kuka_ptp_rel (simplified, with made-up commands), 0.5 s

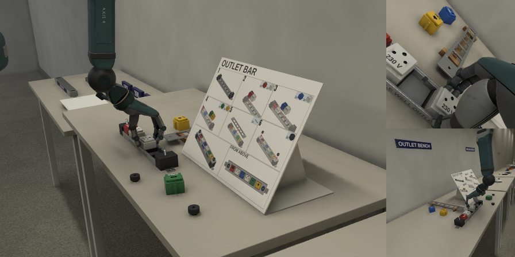R joints 2 66 121 -44 -4, 494 -2 885, 1 -4 -100, 100 2 0, 38, tips 16 18 125, 24 71 125, 6 71 126. Torso joints 860. Base. Camera 121 -1211 1343, 38 87 -32, 91 -42 -6

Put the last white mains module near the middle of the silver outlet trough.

PTP_REL {A1 0.19, A2 -4.01, A3 2.77, A4 1.13, A5 0.27}
GRIP(56.7)
SET_thumb({thumb_x -1.1, thumb_y -5.5, thumb_z -0.1})
SET_index({index_x -0.6, index_y 9.3, index_z 0.0})
SET_middle({middle_x -0.1, middle_y 9.4, middle_z 0.5})
